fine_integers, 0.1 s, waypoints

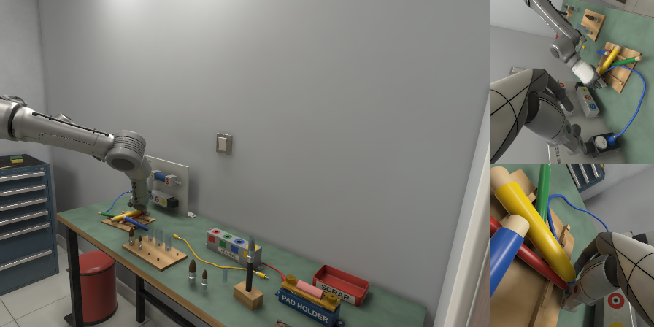R 667 -127 11, 44 3 -90, 1 100 3, 1, tips 17 37 122, 19 62 123, 7 47 70, -11 45 62. L 582 79 244, 64 3 -77, -4 100 0, 13, tips 16 -29 122, 18 -71 123, 7 -47 80, -10 -44 71. Base. Camera -74 -1258 567, 78 58 -22, 61 -79 6
66724,-12674,1075,183,26835,419,140,1738,3672,12229,1926,6162,12268,680,4703,6951,-1087,4467,6156,58244,7916,24415,-491,24449,174,1332,1621,-2948,12222,1809,-7132,12333,705,-4668,8000,-1040,-4370,7142,0,0,0

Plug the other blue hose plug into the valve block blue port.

66815,-11973,2075,218,26823,495,0,1989,6030,11132,2325,4166,11121,679,4890,6669,-1087,4616,6036,58207,7916,24410,-491,24463,289,1339,1592,-2973,12220,1785,-7124,12311,703,-4719,7970,-1039,-4390,7072,-12,65,0
